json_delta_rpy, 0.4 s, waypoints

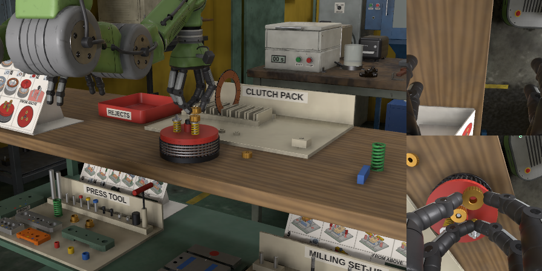R 506 -118 1037, 0 0 -100, -93 37 0, 20, tips 18 -19 146, 18 17 146, -18 5 143, -18 -7 143. L 463 219 1037, 0 -1 -100, -100 -1 0, 126, tips 18 74 147, 18 -74 147, -18 -74 147, -18 74 147. Base. Camera -451 -799 1302, 80 54 -28, 56 -83 -2

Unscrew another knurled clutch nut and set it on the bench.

{"right": {"position": {"x": -9.0, "y": -46.4, "z": -0.4}, "rotation": {"roll": -0.1, "pitch": 0.1, "yaw": -35.4}, "grip": 0.04, "thumb": {"thumb_x": 0.0, "thumb_y": 11.5, "thumb_z": -4.3}, "index": {"index_x": 0.0, "index_y": -17.0, "index_z": -6.7}, "middle": {"middle_x": 0.0, "middle_y": -7.0, "middle_z": -3.4}, "ring": {"ring_x": 0.0, "ring_y": 7.3, "ring_z": -3.4}}, "left": {"position": {"x": -0.1, "y": 0.2, "z": 0.1}}, "base": {"forward": 0.2, "left": 0.0, "turn_left": 0.0}}
